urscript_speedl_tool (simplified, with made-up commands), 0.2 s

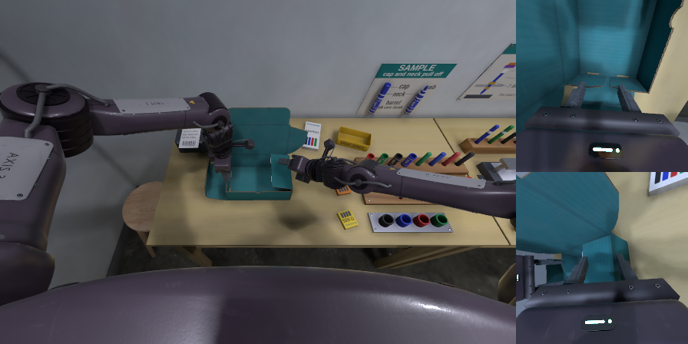R 106 624 419, -49 65 58, 80 61 0, 53. L -111 643 411, 0 100 6, -1 6 -100, 60. Base. Head 0 58. Camera 1526, 0 85 53, 100 0 0

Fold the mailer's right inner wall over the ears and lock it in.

right: speedl(in_tool([-0.016, 0.005, 0.024, -0.57, 0.01, -0.39]), a=5)
right: rq_move(132)
left: speedl(in_tool([0.000, 0.000, 0.000, 0.00, 0.00, 0.00]), a=5)
left: rq_move(114)
set_base([0.000, 0.000, 0.00])
set_head([0.00, 0.00])
